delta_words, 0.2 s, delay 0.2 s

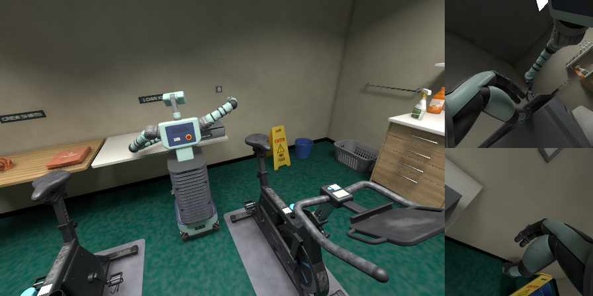R 37 621 2104, 1 99 12, 5 -12 99, 44, tips 13 11 105, 18 67 105, 3 67 105. L -475 696 1776, 87 42 24, -38 90 -19, 19, tips 13 -24 104, 18 -56 106, 3 -56 105. Base. Camera 822, -4 46 89, 100 8 0

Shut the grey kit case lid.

R right 0 open 1t500499500i500500500m500500500 L left 9 down 1 near 3 tipaway 0 close 1t499499500i500500500m500500500 B500500500
